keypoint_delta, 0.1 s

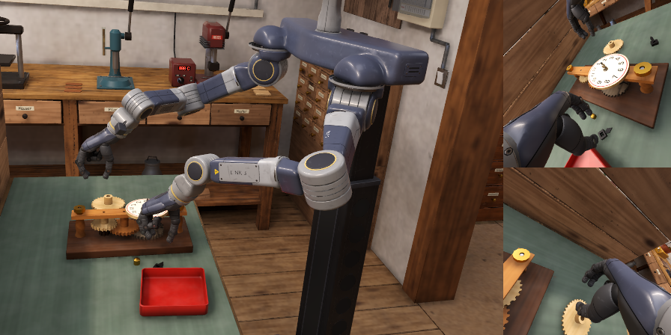R -384 629 1403, 0 100 0, -100 0 -3, 38, tips 15 21 125, 24 73 125, 7 73 125, -10 40 66, -21 39 59. L -165 674 1167, 0 100 0, 94 0 -35, 37, tips 14 -21 124, 24 -73 125, 6 -73 126, -10 -40 62, -22 -40 56. Base. Camera 777, 3 38 93, 100 -9 0

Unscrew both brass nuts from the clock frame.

R500498453498499491498499508t500500500i500500500m500500500r500500500l500500500 L505467525499499489500499513t501501500i500500500m500500500r500500502l500500502 B500500500
